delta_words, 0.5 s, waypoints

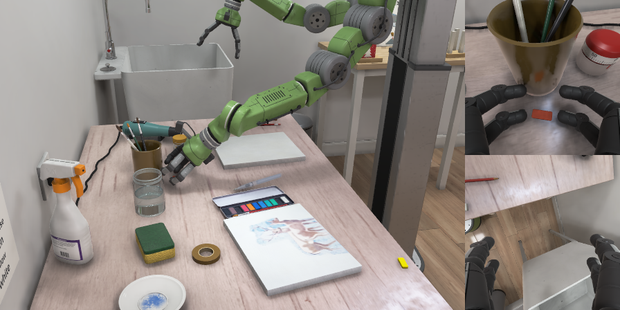R -51 348 1693, -31 95 -9, -95 -30 10, 126, tips 18 -74 147, 18 74 147, -18 74 147, -18 -74 147. L -182 569 1108, -75 66 7, 9 0 100, 38, tips 18 27 131, 18 -27 131, -18 -28 131, -18 28 131. Base. Camera 592, 0 42 91, 100 0 0

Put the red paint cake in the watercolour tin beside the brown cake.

R right 1 away 1 tipaway 0 L right 1 down 5 tipaway 0 close 4t500496500i500503500m500503500r500497500 B500500500
